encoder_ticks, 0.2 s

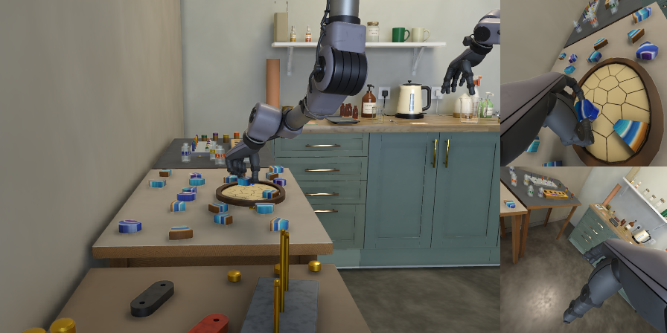R joints -32 43 136 16 -63 34, 344 -358 303, 0 0 -100, 100 0 0, 96, tips 15 -12 123, 26 105 124, 5 106 125, -16 106 122, -40 102 103. L joints -16 6 84 -13 -34 33, 359 345 48, 0 -1 -100, -94 -35 1, 20, tips 15 -23 108, 23 -70 110, 5 -45 63, -12 -43 56, -28 -40 51. Torso joints 742. Base. Camera -933 742 375, 93 -30 -20, -30 -95 0
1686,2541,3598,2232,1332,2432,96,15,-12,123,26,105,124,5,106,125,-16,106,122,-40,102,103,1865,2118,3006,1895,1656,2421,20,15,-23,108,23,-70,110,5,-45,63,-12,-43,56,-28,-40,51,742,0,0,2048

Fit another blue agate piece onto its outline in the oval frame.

1685,2542,3598,2232,1333,2433,96,15,-12,123,26,105,124,5,106,125,-16,106,122,-40,102,103,1904,2095,2933,1742,1634,2641,5,16,-30,106,22,-62,107,5,-45,63,-12,-43,56,-27,-40,51,742,0,0,2048
